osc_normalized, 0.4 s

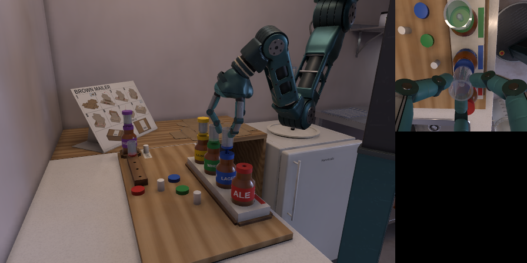R 205 399 1121, 10 4 -99, -88 -46 -10, 25, tips 0 -21 152, 18 11 151, -18 10 152. Base. Camera -162 963 1314, 62 -73 -28, -77 -64 0

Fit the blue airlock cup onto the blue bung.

[-0.004, 0.001, -0.058, -0.004, 0.013, 0.000, 0.87, 0.000, 0.000, 0.000, 0.000, 0.000, 0.000, 0.000, 0.000, 0.000, 0.000, 0.000, 0.000]
